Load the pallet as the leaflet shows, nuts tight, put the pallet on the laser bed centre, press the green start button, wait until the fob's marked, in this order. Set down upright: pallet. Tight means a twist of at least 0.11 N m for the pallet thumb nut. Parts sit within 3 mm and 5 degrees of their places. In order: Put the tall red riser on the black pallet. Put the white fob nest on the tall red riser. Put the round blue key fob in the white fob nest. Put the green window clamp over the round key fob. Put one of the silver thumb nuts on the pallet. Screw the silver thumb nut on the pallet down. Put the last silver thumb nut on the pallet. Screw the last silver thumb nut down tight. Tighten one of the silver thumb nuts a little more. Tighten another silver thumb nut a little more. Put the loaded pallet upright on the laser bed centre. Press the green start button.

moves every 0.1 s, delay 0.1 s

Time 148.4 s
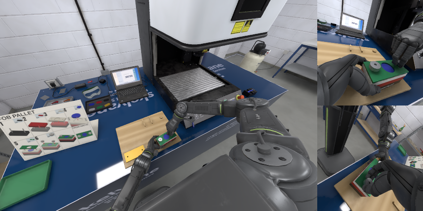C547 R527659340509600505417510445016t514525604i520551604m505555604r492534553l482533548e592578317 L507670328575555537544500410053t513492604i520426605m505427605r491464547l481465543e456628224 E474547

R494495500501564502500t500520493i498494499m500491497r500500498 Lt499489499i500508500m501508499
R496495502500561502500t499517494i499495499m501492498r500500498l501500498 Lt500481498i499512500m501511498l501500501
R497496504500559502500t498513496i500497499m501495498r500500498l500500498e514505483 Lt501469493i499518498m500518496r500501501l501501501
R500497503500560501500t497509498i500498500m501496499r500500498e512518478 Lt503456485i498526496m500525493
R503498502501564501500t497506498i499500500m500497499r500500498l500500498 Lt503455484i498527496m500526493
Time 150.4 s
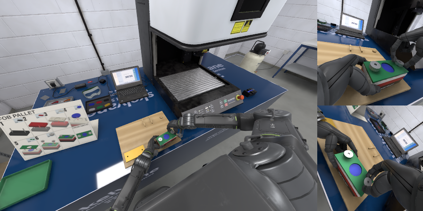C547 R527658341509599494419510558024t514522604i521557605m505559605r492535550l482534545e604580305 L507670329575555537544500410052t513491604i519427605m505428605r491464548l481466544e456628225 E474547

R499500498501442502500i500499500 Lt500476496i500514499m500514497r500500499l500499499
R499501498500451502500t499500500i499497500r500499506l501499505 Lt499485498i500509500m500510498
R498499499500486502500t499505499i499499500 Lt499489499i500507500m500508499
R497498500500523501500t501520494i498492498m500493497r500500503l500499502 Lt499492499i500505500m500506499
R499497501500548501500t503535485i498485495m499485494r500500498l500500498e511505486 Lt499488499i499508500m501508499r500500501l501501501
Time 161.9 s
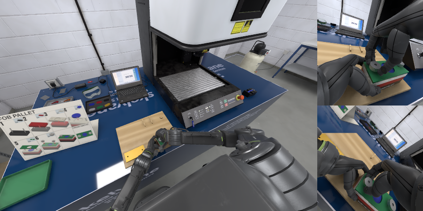C547 R506659328500600500441500581021t509522604i521555605m505556605r492534548l482534543e594600299 L507670329575555536544500410053t513493604i520427605m505427605r491464547l481465543e456628225 E474547

R499499498499455499500i500501500 Lr500499500
R500499499499442500500i500501500 Lt503457486i498524496m499523493r500499499
R501499499499438501500t502501500i499499500r500500501l500499502 Lt502463490i499520498m499520495l500500499
R501498501500454502500t503502500i499500500r500500507l500499507e493467530 Lt501472494i499516499m500516497
R500497502501478502500t504514497i499494499m500495499r500500506l500499506 Lt501481497i500511500m501512498r500500499
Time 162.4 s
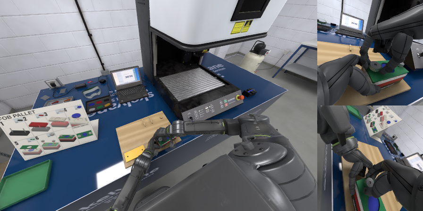C547 R506660327502600499404502528024t510520604i520557605m505558605r492534548l482534544e596588309 L507670329575555536544500410052t513492604i519427605m504428605r491464547l481465543e456628225 E474547

R500498501500502501500t504528490i498487496m500487495r500501502l500500502 Lt500486499i500509500m501509499
R500499498500517500500t505539479i497480492m499481491r500500498l501500498 Lt500489499i500507500m501508499
R499499498500524500500t505540477i497480491m499482490 Lt499490500i500506500m500507499
R498498498500527500500t505536481i498481492m499482492r500500498l501501498 Lt500484499i499510500m500510499r500500501l501500501
R499498500500528500500t507536481i499480492r500500498l500500498 Lt501472495i499516499m500516497
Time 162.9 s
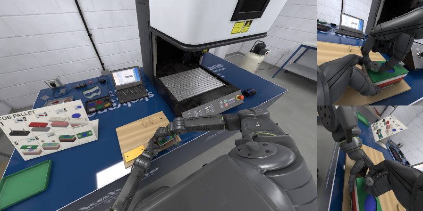C547 R507660328500600500403501525016t511525604i518554605m504555604r492534552l482533547e596586310 L507670329575555536544500410054t513493604i520426605m505427605r491464547l481465542e456628225 E474547

R499498500501529500500i498482493r500500498l500500498 Lt503459488i498524497m500523494
R499498500501529500500t508530486i496486495m503486494r500500498l500500498 Lt504454484i498527496m500526492
R498498499501528500500t508523491i495490497m503492497r500500498 Lt504454483
R499498499501528500500t509516495i497493498m503494498r500501498l500501498 Lt504456484
R499499499501528500500t510512497i497494498m501496498e491519490 Lt503462488i499522497m500522494r500500499
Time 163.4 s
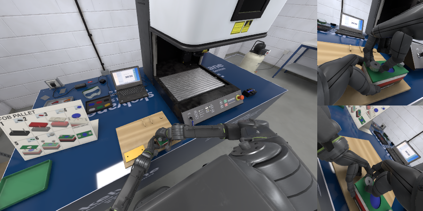C547 R506660328500600499423501564015t507526603i522553605m504554604r492534549l482533544e596594303 L507670329575555536544500410051t513491605i519427605m505427605r491464548l482465543e456628225 E474547

R499499499501523500500t510508498i497495498m501497499 Lt502470493i499518499m500518496l500500499
Rt509506499i498496499m500499500r499501499l500501500 Lt501478496i500513499m500514497
Rt508505499i499497499r499501500 Lt500484498i500510500m500511498
Rt510511497i499494498m500497499 Lt500488499i500508500m500509499
Rt510517495i498491497m500494498 Lt500490500i499507500m500507499
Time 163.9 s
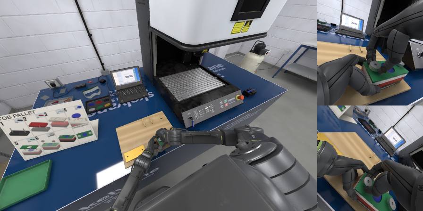C547 R507660329500600500444500583019t509523604i520555605m505555605r491535547l482535543e593600300 L507670329575555536544500410053t513492604i520426605m505427605r491464547l481465542e456628225 E474547

Rt510521493i498489497m500493497 Lt500485499i499510500m500510498l500500501
R498499497500499500500t505510498i499495499m500497499 Lt501474496i499515499m500515497r500500501
R498499497499497500500t500499500i500501500m500501500 Lt503460489i499523497m500522494l501500501
R498499497499494500500t500498500m500502500 Lt504454484i499526496m500525493
R499499497500492500500t501498500i500502500m500503500 Lt504454483i498527495m500525492
R499499497500479499500t501498500i500503500m500503500 Lt504455484i498526496r500500499
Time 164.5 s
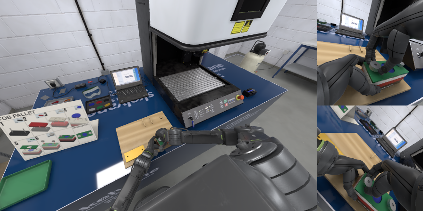C547 R506660328500600500441500581021t508522604i520556605m505555605r491535548l482535543e594599300 L507670329575555536544500410052t513491605i520427605m505428605r491464548l482465543e456628225 E474547

R499499497500459499500t501500500i500501500m500501500 Lt503460487i498523497m500522494l500500499
R500499498499444499500t501499500i500501500m500501500 Lt502468492i499518498m500518496
R501499499499438501500 Lt501477496i499514499m501514497
R501498501500449502500t504504500i500496500r500498508l501498507e492464532 Lt500486499i500509500m501510499
R500497502500473502500t504511498i499496499m500496499r500498507l501498506 Lt500489499i500507500m501508499
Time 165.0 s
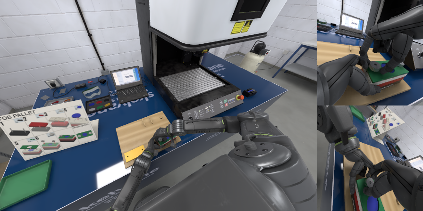C547 R506660327502600499403502524024t509521604i520557605m505558605r491535548l482535543e595588309 L507670329575555536544500410052t512492604i520426605m505427605r492464547l482465542e456628225 E474547

R500498501500497501500t505525492i498489497m500489497r500500504l500499503 Lt500491499i500506500m500507499
R500499498500514500500t505537481i497483493m499483492r500501498l500500498 Lt500487499i500508500m500509499l500500501
R499499498500523500500t506540478i497481492m499482492 Lt501476496i499514499m500514497r500500501
R499499499500527500500t506540478i497479492m499481491r500500498l501501498 Lt503462490i498522498m500521495
R499498500500529500500i498480492r500500498l501501498 Lt504454484i498527496m500526492
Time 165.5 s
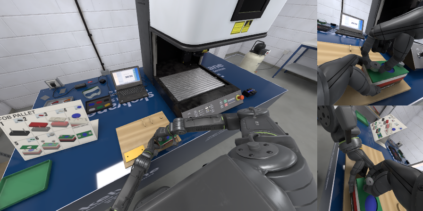C547 R506660328500600499404501527016t513526604i518554604m503555604r491534552l482533546e595585311 L507670329575555536544500410053t513492604i520426605m505427605r492464547l481465543e456628225 E474547

R500498501501529500500t505537480i499481493m503482492r500500498
R500498501501529500500t503533483i501484493m506486493r500500498l500500498 Lt504458486i499526496m500525493r500500499
R499499500501528500500t501527488i500487495m505489495r500501498 Lt503463489i499522497m500522494l500500499
R499499499501528500500t500520493i499491497m500491497r500501498l500500498e494518490 Lt502470493i499518498m500518496
R499499499501528500500t500511497i498496499m499495498r500501498 Lt501479496i499513499m500514497
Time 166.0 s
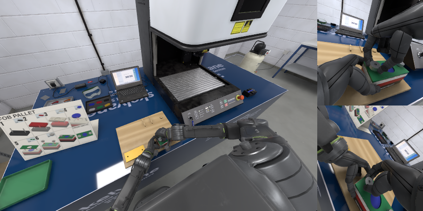C547 R506660328500600499425501566017t511525604i521553604m506556605r491535549l482534544e596593305 L507670329575555536544500410052t513491604i520426605m505427605r492464547l481465543e456628225 E474547

R500499499501524500500t503508498i498498500m499496499r500501498l500501499 Lt500486498i499510500m500511498
R500499499500515500500t504507498i499498500 Lt500489499i499508500m500509499
Rt506509498i499497499 Lt500490500m500508499
Rt506512497i499495498m500494498 Lt501485499i499511500m500511498
Rt507519494i498492497m500491496 Lt501475496i499515499m500515497r500500501l501500501
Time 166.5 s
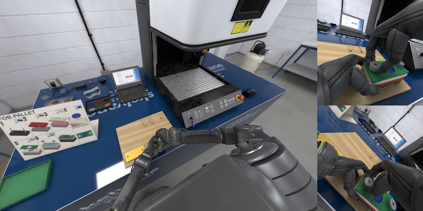C547 R506660328500600500444500583018t509524604i520554605m505556605r492536547l482535543e593598301 L507670329575555536543500410053t512492604i520426605m505427605r492464547l481465542e456628225 E474547

Rt507523492i498490497m500490496 Lt503462489i499522497m500522494
R500499498501499500500t504513497i499495499m500494498 Lt504454483i498527495m500526492
R500499498501497500500t500501500i500499500m499500500
R500499498500495500500t500498500i500501500m500501500 Lt504458486i498525496m500524493r500500499
R500499498500494499500t500498500i500502500m500502500 Lt503463490i499521498m500521495l500500499
R500499498500483499500t501498500i500502500m500502500 Lt502472494i499517499m500517497r500499499
R499499498500463499500t501497500i500503500m500503500 Lt501481497i499512500m500513498
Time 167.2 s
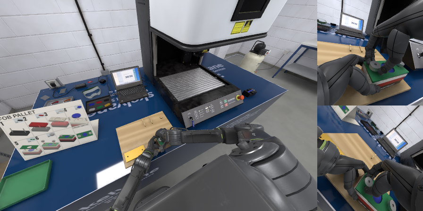C547 R506660328500600500440500580021t508522604i521556605m505557605r492536547l482535543e594598302 L507670329576555536544500410052t513491605i520426605m505427605r492464547l482465543e456628225 E474547

R500499498499447500500t500499500i500501500m500501500 Lt500486498i499510500m501510498
R500499499499440501500i500499500 Lt500490499i500508500m501509499
R500498500499446502500t504504500i499497500m500497500r500498509l501498508e492462533 Lt500489499i500509500
R500498502500467502500t504502500i499498500m500501500 Lt501481498i499513500m500513498r500501500l500500501
R500498502500491501500t504515496i499494498m500494498r500499506l500499505 Lt502468493i499519498m500518495r500501501
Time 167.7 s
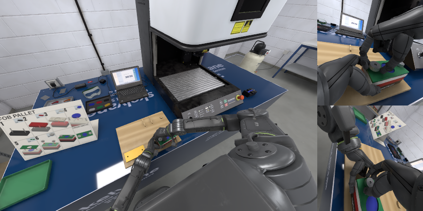C547 R506660327501600500402501520023t509521604i521556605m505558605r492535548l482534544e595584312 L507670329575555536544500410054t513493604i520426605m505427605r492463547l482465542e456628225 E474547

R500498499500510500500t504530488i498487496m500487495r500500499l500500499 Lt504455485i498526496m499525493
R499498497500521500500t505541477i497480492m499480491 Lt504454484
R499498498500526500500i497480492m499482492 Li498526496m500525493r500500499
R498498498500528501500t505536481m499483493r500500498l501501498 Lt504458486i499525496m500523493
R498498499501529501500t508537479i497480492m500482492r500500498 Lt503466491i499520498m501520495l500500499
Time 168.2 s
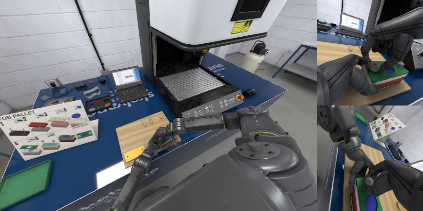C547 R507660328501600499404501529016t511526604i520554605m504556604r492534553l482533548e595585311 L507670329575555536544500410051t513491604i519427605m505428605r492464548l481465543e456628224 E474547

R499498500501529500500t509534483i497483494m500484493r500500498l500500498 Lt501474495i499515499m500515497r499499499
R500498500501529500500t510528488i498488496m500487495r500500498l500500498e497516490 Lt501482498i499512500m501512498
R500499500501528500500t510522492i499491497m500491497r500500498 Lt500487499i499509500m501510499
R500499500501528500500t510516495i499494498m500493498r500500498l500501498 Lt500490499i499508500m501508499
R500499499501526500500t510512497i499496499m500495499r500501498 Lt500488499i499510500m500510499
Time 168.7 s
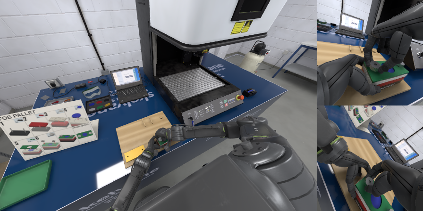C547 R506660328500600500426500567017t508525604i520553605m505556605r492534550l482534545e595592305 L507670329576555536544500410053t513492605i520426606m505427605r491464546l481465542e456628225 E474547

R500499499500518500500t509509498i499497499m500497499 Lt501478497i499515499m500515497r500501501l501500501
Rt508508498i499498499l500501499 Lt503464490i499522497m500522494
R500499499500503499500t508510497i498496498m500496498r500501499 Lt504455484i498527495m499526492
Rt508515496i498493498m499493498
R500499499t503523492i498489497m499489496 Lr500499500
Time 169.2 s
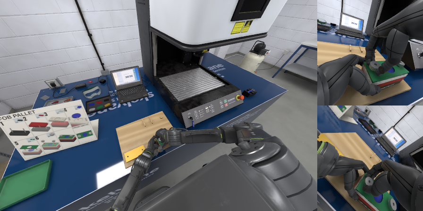C547 R506660328500600499444500583019t514524604i520554605m505557605r492535548l482535543e593597303 L507670329576555536543500410052t513491604i520427605m505427605r491464547l482465543e456628225 E474547

Rt503533484i497484494m499484493 Lt503460487i499523497m501523494
Rt502526489i498487495m500487494 Lt502469492i500519498m501519495r500499499l500499499
R501499499501498500500t501507498i499497499m500496499 Lt501478496i500514499m501514497
R501499500500496500500t501498500i500502500m501501500 Lt500486498i500510500m501510498
R501499499500493500500t501498500i500503500m500502500 Lt500489499i499508500m501508499
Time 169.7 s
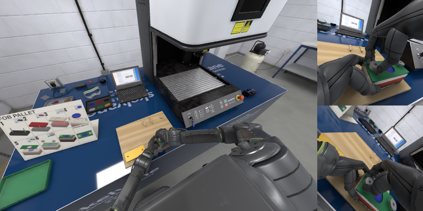C547 R506660328500600500443500582017t515525604i520554605m505556605r492535547l482535543e593598303 L507670329576555536543500410052t513492604i520426605m505427605r491463547l481464542e456628225 E474547

R500499499500487500500t500498500i500503500m500503500 Lt500492500i499507500m500507499
R500499498500469500500t500498500i500502500m500503500 Lt500489500i499509500m500509499r500501501l500501501
R500499497500450499500t499500500i499500500m500501500 Lt501479497i499513499m500514497l501501501
R500499498500441500500i500499500m500498500 Lt502465491i499521498m500520495
R500498499499441501500t497501500i500500501m501499500r500498507l501498507e492459535 Lt504454483i499527495m500526492
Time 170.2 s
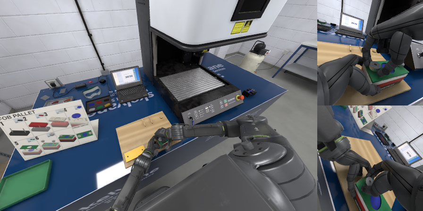C547 R506660328502600500414502550024t516522604i520557605m505560605r492535547l482535543e595591306 L507670329575555536543500410053t513492605i519426605m505427605r491464547l482465543e456628225 E474547

R500498501500460502500t497503500i500497500m501496500r500498508
R500497502500484502500t498503499i500499500m500499500 Lt504457485i498526496
R500498499500505501500t500520493i499491497m499492497r500501501l500500501 Lt503461488i498523497m499522494r500499499
R500499498500518500500t503535483i498484494m499485493r500500498l500500498 Lt501469492i498518498m499518496l500499499
R499499498500525500500t505540477i497480492m499481491 Lt501478496i499513499m500514497
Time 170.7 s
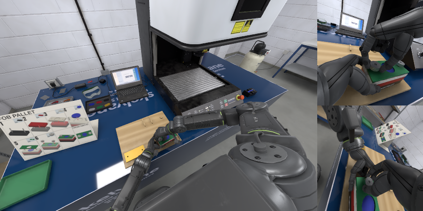C547 R507660328500600500401500515018t513525604i520555605m505556604r492534554l482533549e594581314 L507670329575555536544500410052t513491605i520426605m505427605r491464547l482465543e456628224 E474547

R498499499500528500500r500500498l500500498 Lt500485498i500510500m501511498
R498498499500529500500t507538478m500480491r500500498l500500498 Lt500490499i500508500m501509499
R499498500501529500500t509536480i497483493m501482492r500500498 Lt500492499i500507500m500508499
R500498500501529500500t510532484i498486495m501485494r500500498l501501498e498516489 Lt500488499i499510500m500510499
R500498500501528500500t511526489i498490496m499488495r500500498 Lt501479497i499515499m500515497r500501501l500501501
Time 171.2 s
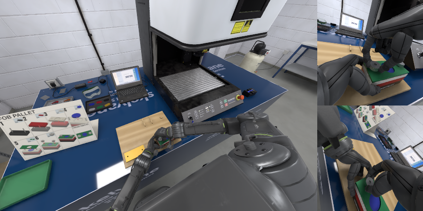C547 R506660328500600499416501555016t507526603i520553604m505557605r492533551l482533546e596588308 L507670329576555536543500410054t512492604i520425605m505426605r491463547l482464542e456628225 E474547

R500499500501528500500t511520493i499493498m500491497r500500498l500500498 Lt503466492i499522498m500521495
R501499500501528500500t507514496i499496499m499493498l500500498 Lt504456484i498528495m500527492
R501499501501521500500t506511497i499498499m499493498r499501498
Rt505510497m499491497l500501499 Lt504458486i498526496m499526493r500499499
Rt505512497i498497499 Lt503463488i499523497m499523494
